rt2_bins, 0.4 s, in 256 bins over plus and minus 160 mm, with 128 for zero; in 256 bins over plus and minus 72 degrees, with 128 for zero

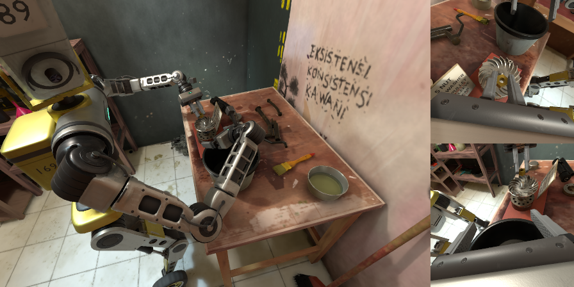R 427 -51 966, -26 79 -55, 95 31 0, 110. L 450 169 938, 13 -79 -61, -99 -16 1, 21. Base. Camera 212 -584 1474, 26 68 -69, 89 -44 -9

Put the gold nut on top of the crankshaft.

0 128 128 128 128 128 128 0 128 125 128 128 128 128 254 128 128 128
